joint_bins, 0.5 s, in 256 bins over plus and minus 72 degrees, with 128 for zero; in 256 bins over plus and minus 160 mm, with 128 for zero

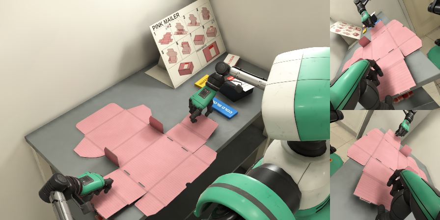R joints 35 47 -28 81 93 -82 -75, 484 -262 31, 2 7 -100, 9 99 7, 32, tips 16 14 108, 16 77 107, 6 44 75, -10 40 66, -21 39 59. L joints 44 54 -46 82 104 -73 -74, 481 249 31, 0 -9 -100, -9 99 -9, 33, tips 16 -13 109, 16 -77 108, 6 -44 74, -10 -40 66, -21 -39 60. Torso joints 313. Base. Camera -100 557 983, 51 -54 -67, -72 -69 0

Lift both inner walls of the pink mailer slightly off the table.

132 126 127 139 126 127 142 60 127 128 128 128 128 128 128 128 128 128 128 128 128 128 128 132 127 128 138 124 128 142 59 129 127 127 128 128 128 128 128 128 128 128 128 128 128 128 128 128 128 128
